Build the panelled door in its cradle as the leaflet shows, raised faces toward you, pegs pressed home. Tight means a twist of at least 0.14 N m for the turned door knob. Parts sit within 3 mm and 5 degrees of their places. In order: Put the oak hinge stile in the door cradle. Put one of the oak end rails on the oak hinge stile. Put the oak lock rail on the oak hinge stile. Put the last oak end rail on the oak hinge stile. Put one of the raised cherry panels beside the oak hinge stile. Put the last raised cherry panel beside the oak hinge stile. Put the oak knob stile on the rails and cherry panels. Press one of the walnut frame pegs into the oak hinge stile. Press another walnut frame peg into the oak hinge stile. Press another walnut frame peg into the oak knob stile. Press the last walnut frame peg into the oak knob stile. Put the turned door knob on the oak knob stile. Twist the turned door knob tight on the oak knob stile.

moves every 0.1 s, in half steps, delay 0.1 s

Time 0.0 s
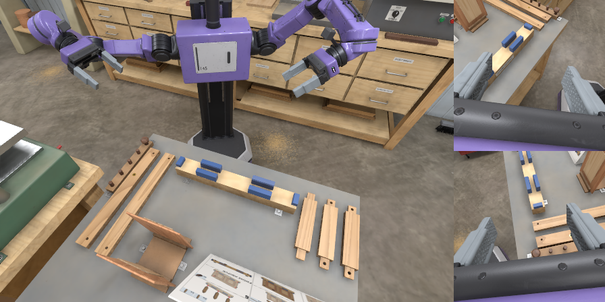C550 R404600413575553461455498411094e350619502 L543602403417553484489512599094e585575496

hold
R500494500 L500494500
R500480500e500482500 L500480500e500482500
R500462500e500462500 L500462500e500464500
R500444500e500446500 L500444500e500448500
R500434502e500438498 L500436502e498442500
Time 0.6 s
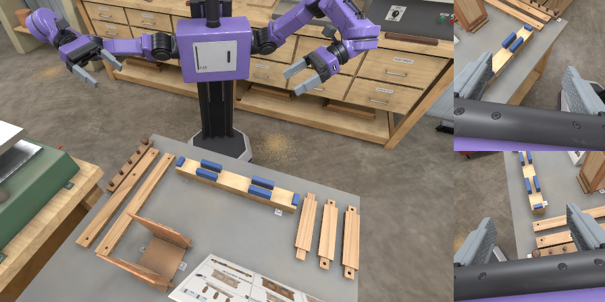C550 R404598413575553461455499411094e350617501 L543599403417553484489512599094e585573496

R500436502e500440498 L500436502e498442500
R500444500e500444500 L500442500e500444500
R500456500e498452502 L500456500e502446500
Re498468504 L500474500e502462500
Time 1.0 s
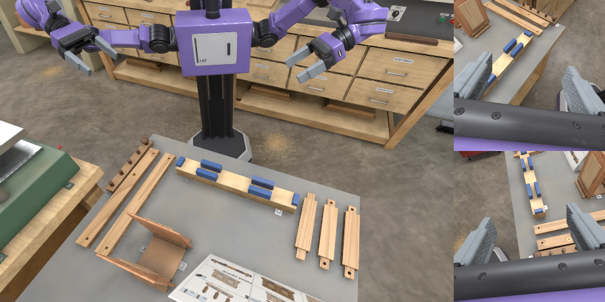C550 R403587413575553461455499411094e350607501 L543589403417553484489512599094e584564496

R500488500
hold
hold
hold
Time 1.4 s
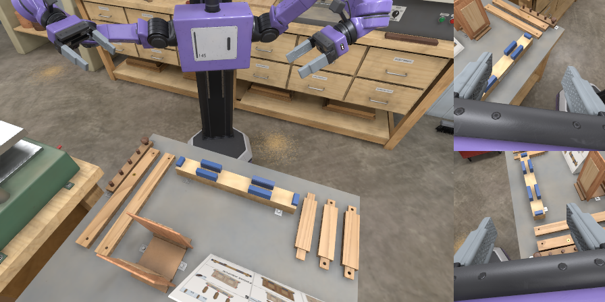C550 R403584413575553461455498411094e350603502 L543586403417553484489512599094e585559496

L500498500
hold
B500500503
B499500511
B498500525
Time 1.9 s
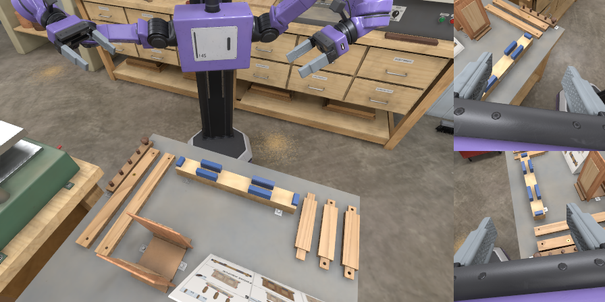C550 R404584413575553461455498411094e350603502 L543586403417553484488512599094e585559496

R504498500 L504500502 B498500539
R506498500 B497500551
L508500503 B497500561
B496500569
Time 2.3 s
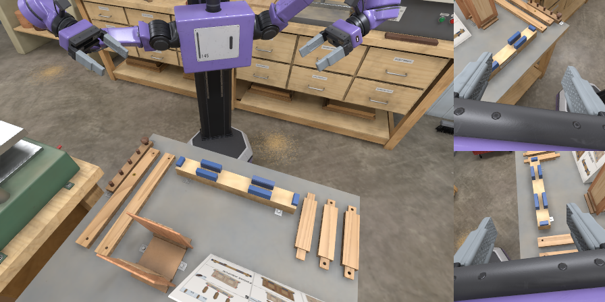C550 R419584405579553470466499406094e354603490 L559586412419553474477512597094e588559507

R502500500 B496500576
B495500580
B495500582
R502498502 B495500581
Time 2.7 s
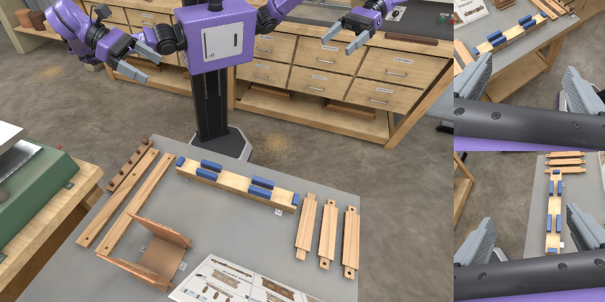C550 R449584397584553488487499401094e366603466 L584586434427553458457512589094e592559532

B495500579
B495500573
B496500566
B497500556
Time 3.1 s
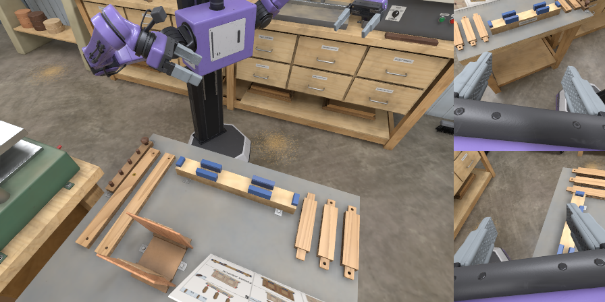C550 R480584396584553506508499400094e385603445 L604586461438553443438512578094e591559559

B497500545
R498500498 B498500532
R496500498 L496500498 B499500519
R494500498 B501500507
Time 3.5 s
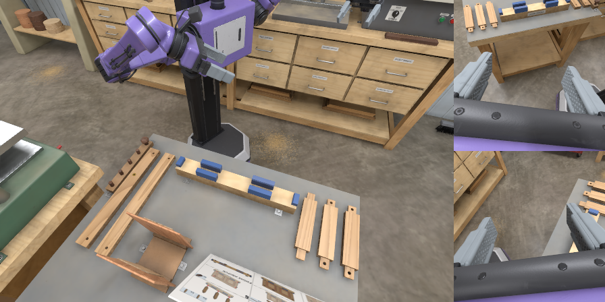C550 R497584398583553516520498402094e398603434 L612586477445553436430512570094e587559575

L498500494 B507500498
B518500492
B529500486
B539499482
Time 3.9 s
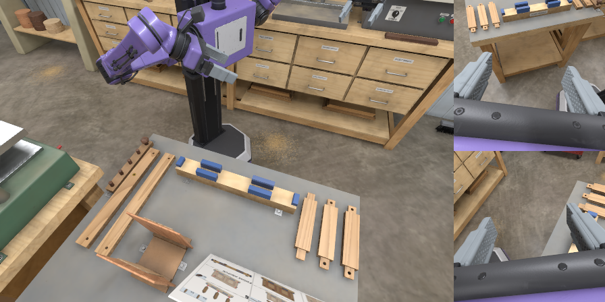C550 R498583395583553516520498402094e401603431 L614585474445553436430512570094e588559573

B549499478
R500502496 L500502496 B557499476
B563498474
B567498471
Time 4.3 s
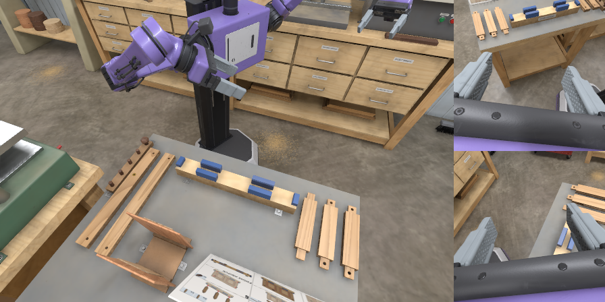C550 R504584378584553511514498401094e408603421 L624586450441553439434512574094e603559553

B571498471
B572498472
R500500500 B572498471
B569498473
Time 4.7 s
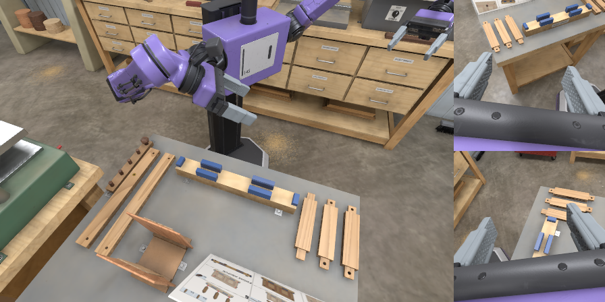C550 R509584355584553504505498400094e417603407 L635586416436553445441512580094e622559521

B565498475
B559498476
B552499480
B543499484
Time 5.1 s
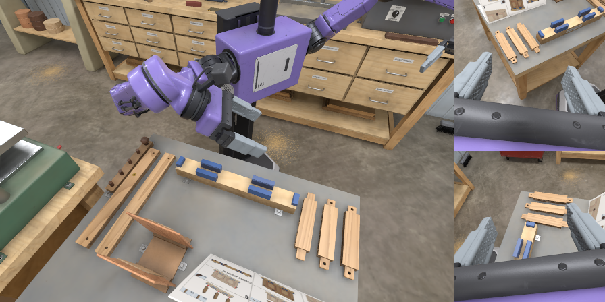C550 R512584334585553498498499400094e424603392 L642586385432553450447512584094e638559490

R500498504 B533499488
B522499490
B511500496
L497496508 B502500496
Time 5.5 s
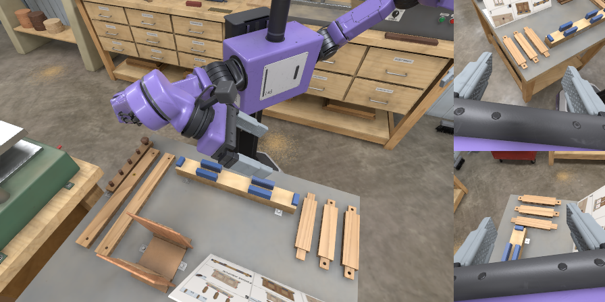C550 R513584323584553495495499400094e428603384 L645587370430553452450512586094e645559473

B496500488
B491500476
R496500502 L496498500 B487500463
L494498498 B484500452
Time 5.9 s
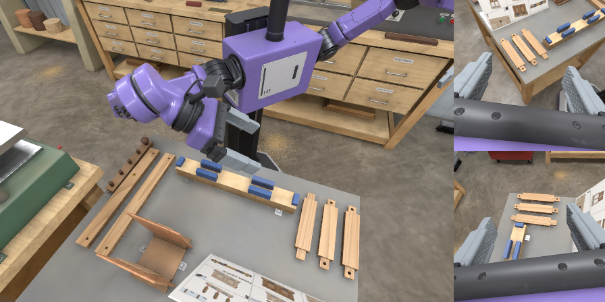C550 R507584326584554491491498400094e425603387 L640586369428553455453512588094e645559471

R494500502 B481501441
R496498502 L496498500 B478501433
B475501426
R498498504 B473502422
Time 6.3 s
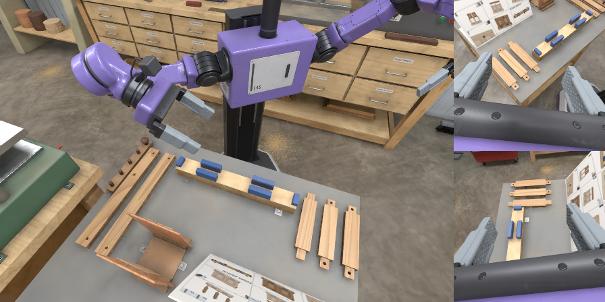C550 R479584340582553478474499403094e410603412 L618586359422553467469512594094e640559460

B472502416
B471502414
B471502414
L500500500 B472502415
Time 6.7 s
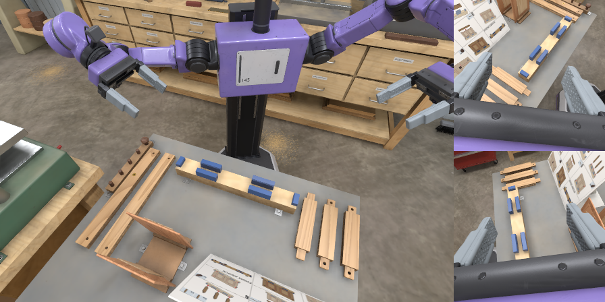C550 R446584367574553459453499412094e396603451 L586586353417553486491512599094e631559447

B473502418
B474502424
L502500500 B476502430
L504500500 B479502438
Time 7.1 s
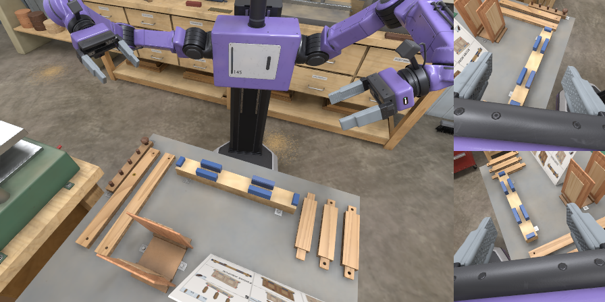C550 R421584399563553444434499425094e391603493 L554586354416553505513512598094e619559435

R502500498 B482501448
B486501460
L504502496 B490501471
R502500494 L504502496 B494501482
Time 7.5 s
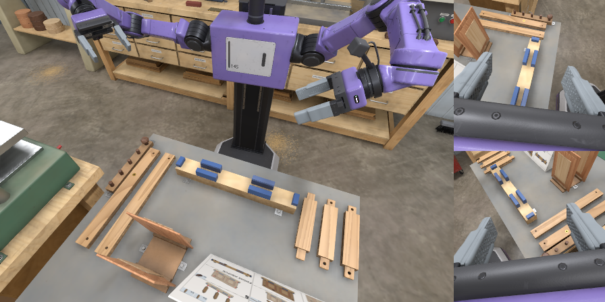C550 R410584422555553435424498435094e393603522 L535586359417553517527512596094e609559429

R502500494
L504500498
hold
hold
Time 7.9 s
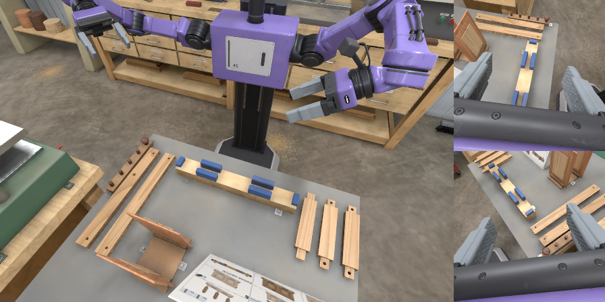C550 R408584424553553434423498436094e394603527 L532586360417553518529512595094e607559428

hold
R500500502
hold
hold
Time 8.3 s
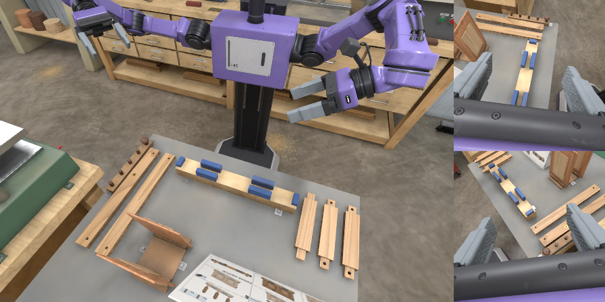C550 R408584424553553434423498436094e394603527 L533586360417553518529512595094e608559428

R499518484499504518500 L493510491488504499500 B500500500
R498536470498510536500 L483522481474508496500
R495560454496514556500 L465546460446518494500
R492572445497518568500 L448566438420526491500
R488584437499520578500 L433580421394532489500
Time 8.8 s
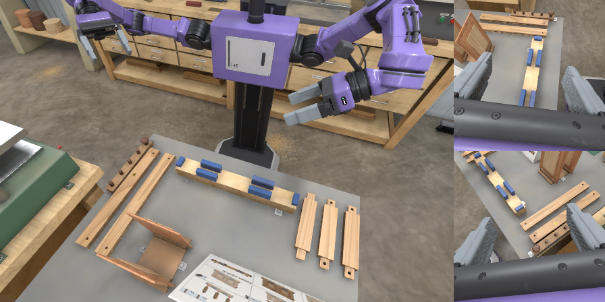C550 R408589420542560432422486439094e394603527 L530589357419556515533523592094e606559427

R484592435500522584500 L424580411377536488500
R480598437503522582500 L420566406366538491500
R478602442507524575500e498476466 L422544407362536493500
R478604446510526563500 L422510411360528501500
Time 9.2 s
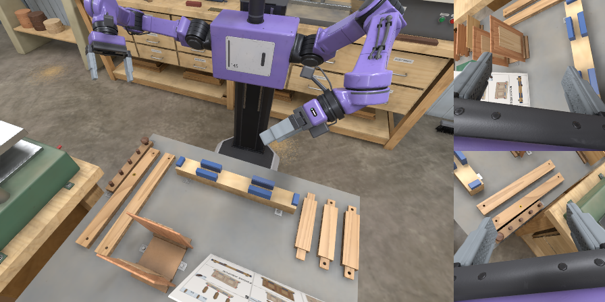C550 R406603410505571430429453448094e394600524 L519601344423563493550568554094e599560423

R479606449511528551500 L425478417365516513500
R481602449509530539500 L441440426391490537500
R485600449508530531500 L467410430426466563500
R490598445505532518500 L511402423475440580500
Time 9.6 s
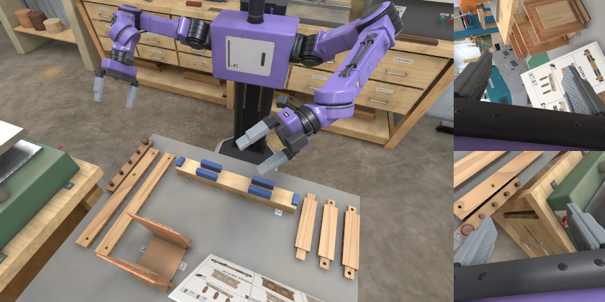C550 R402620402472572436439435454094e394595516 L506601331417541462548587488094e602567418

R496596440503534508486 L554416411516424591500
R504594434498538496500 L587452404548416589500
R513590427495540486500 L601490404569414585500
R521584421492542475500 L602530415583414576500
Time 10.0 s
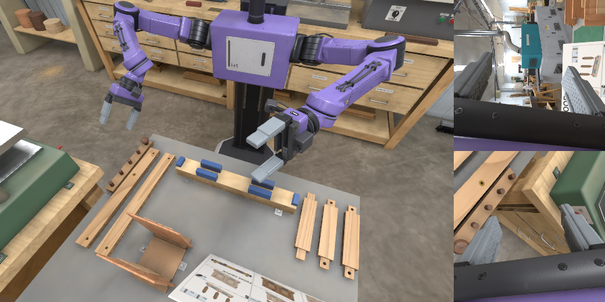C550 R401636392456571445436432464080e397588501 L509587317427504432509600496094e611585411

R528578416488546467500 L595562430594416566500e472490492
R534572412485548457500 L575594463605424551500e460476493
R542566411483552449500 L552618497616434540500
R548558411482554441500 L523628540624452532500
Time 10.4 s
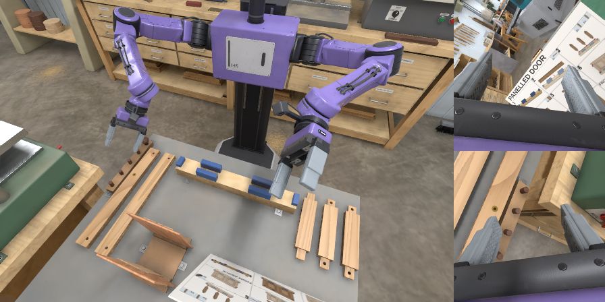C550 R404649379455575452420442485080e402589482 L525594305461522411464586537094e609586410

R552550413482556435500 L497622576628466531500
R551542419484554435500 L467596608628488529500
R547534427486550439500 L443566635624506530500
R540526441487542447500 L421532657620524534500
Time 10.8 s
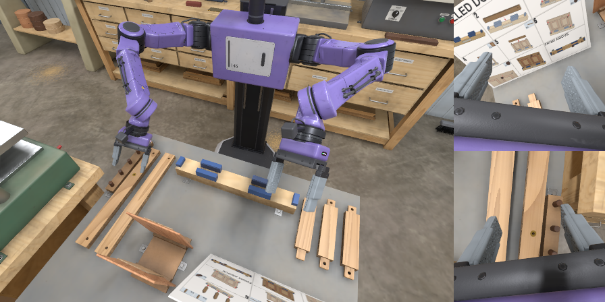C550 R412658365468584457405472516080e408596468 L527614313471571436440539570094e601583408

R531518454491532457500 L408504670614536540500
R520510471492522471500 L411486664604540541500
R511504485 L420480647592538538500
L440480612572530529500
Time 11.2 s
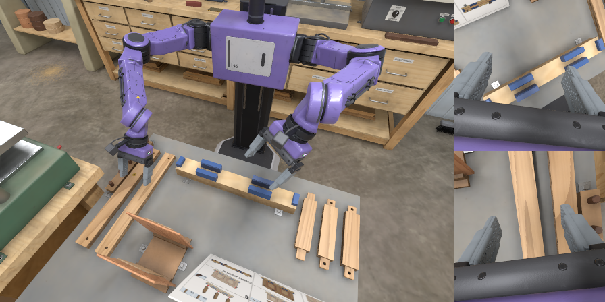C550 R417661356481588457407497536080e413601462 L514618338451587494451477584094e593586405

L459484579551520519500
L477490545529512512500
L488496523
L497498508506502502500
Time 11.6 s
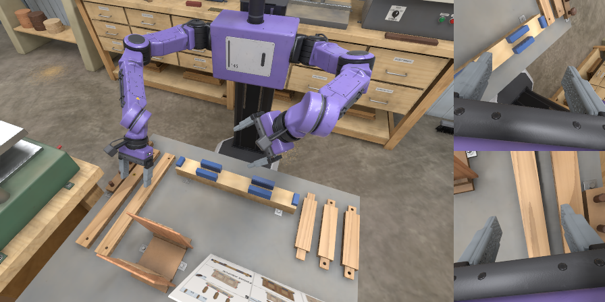C550 R418662356482588456408500538080e413602461 L506615354441576529467445577094e588589403

hold
hold
hold
R496512494500500500484
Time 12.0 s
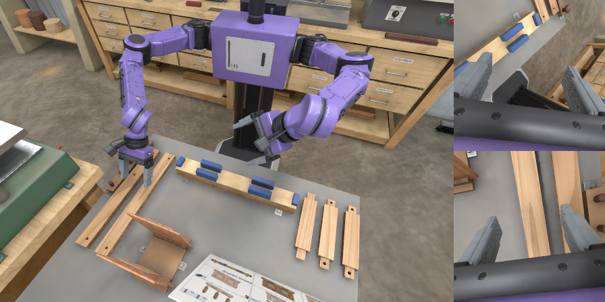C550 R418661356482588456407500538080e413602462 L505615354441574532468442575094e587590403

R495528488
R490552475
R486572465
R483584459
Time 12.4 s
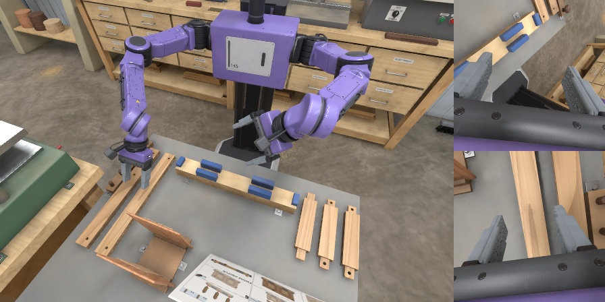C550 R417665354482588457408500538064e414604460 L506615355441574532468443575094e587590403

R483586459
R484576463
R488562469
R491544477
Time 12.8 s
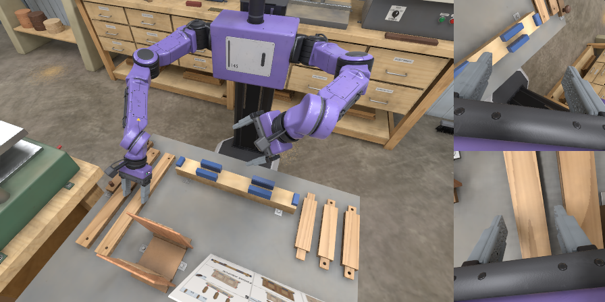C550 R414678347482589457407500538064e421613453 L505615354441574532468443575094e587590403

R495528486
R497514492
hold
hold
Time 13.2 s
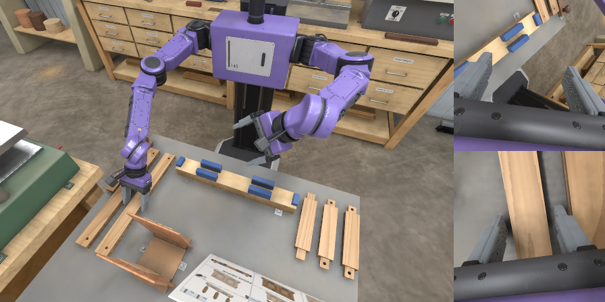C550 R413684344482588457408500538064e426617450 L505615354441574532468443575094e587590403

hold
R500500500500500500460
R500500500500498500460
R500500500500500500460
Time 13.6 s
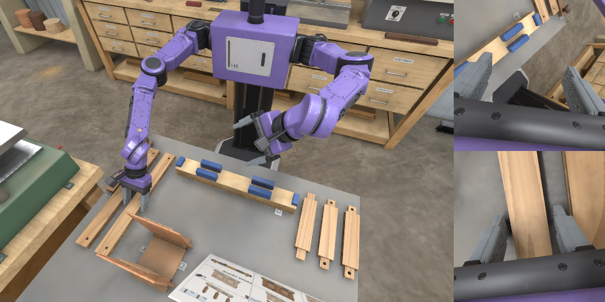C550 R413685344482588456407500538046e427618450 L505615354441574532468443575094e587590403

R500500502500500500490
R500496502500500500490 L498502502500500500460
R502476504500500500490 L487514507500500500460
R506448506 L475530514500500500460
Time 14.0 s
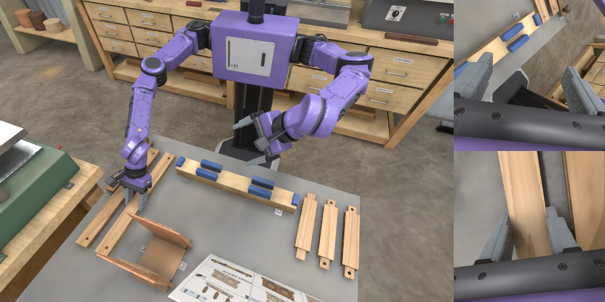C550 R413685344482588456407500538044e427618450 L505615354441574532468443575077e587590403

R513408509 L456554525500500500482
R521380515498502498500 L442572532
R535374518494506494500 L442572532
R549386521489514487500 L452558527
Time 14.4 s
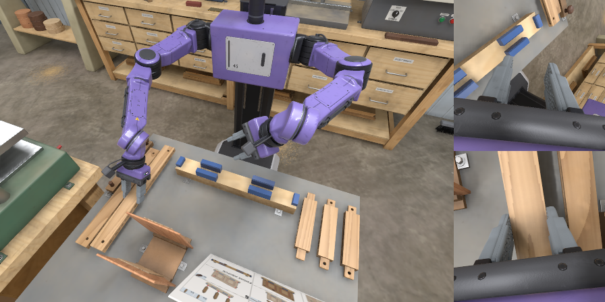C550 R416668346482588455408501539044e421608454 L497626359441574532468443575044e587594402

R571412525480522477500 L471534518
R588434526472530468500
R604450529464536462500 L496504504
R612460532461540459500
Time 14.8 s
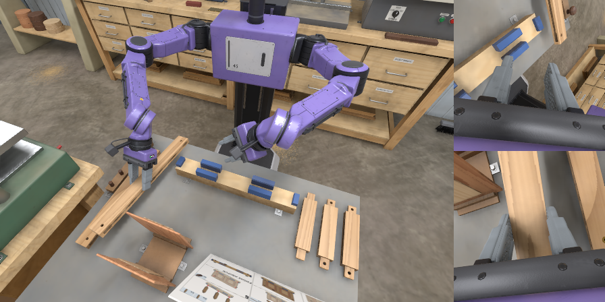C550 R426657349486584448414517549044e416603459 L493630361441574532468443575044e586596402

R616466534459542457500
R616468534459542455500
R616468532459540455500
R614470532459540455500e494524504
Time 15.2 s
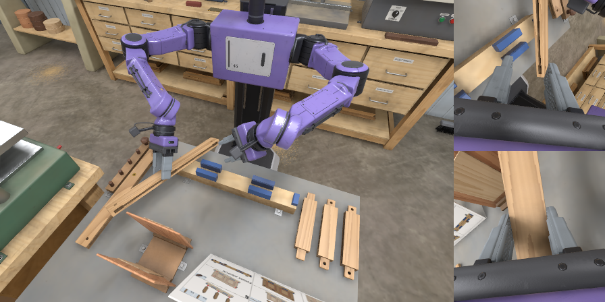C550 R444651354490572432435547560044e410602465 L493630361441574532468442575044e586596402

R612468532459542455500
R608468533459540457500
R594472528464536462500
R575478523472528470500
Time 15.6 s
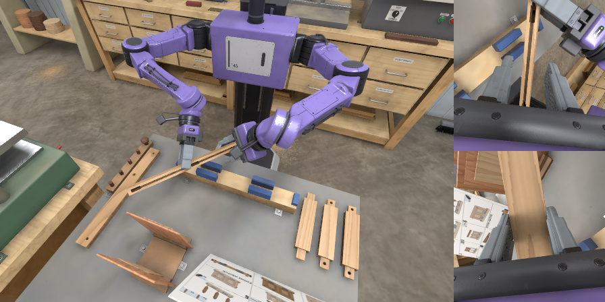C550 R462647359487558419464573558044e410606464 L493630361441574532468443575044e586596402

R547486513483516481500
R524492508
hold
hold
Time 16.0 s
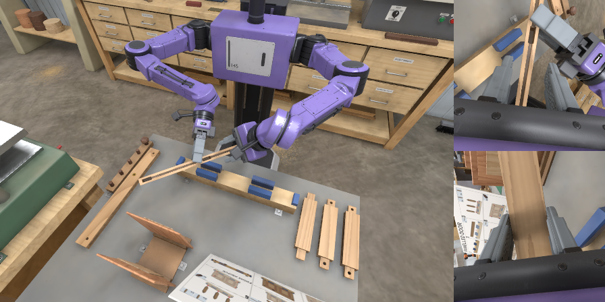C550 R470644361485551415477582553044e413607461 L493630361441574532468443575044e586596402

R500498502498500500500
hold
hold
hold
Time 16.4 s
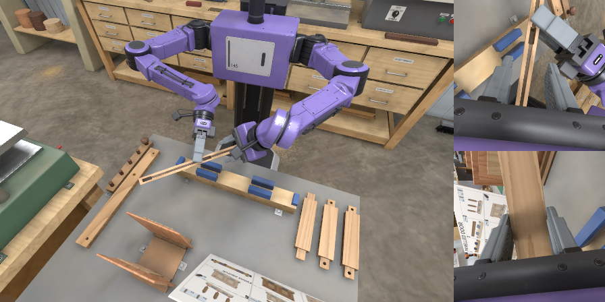C550 R470644361485550415477582553044e413607461 L493630361441574532468443575044e586596402

L492512505
L481526513500498500500
L466544522
L456554525
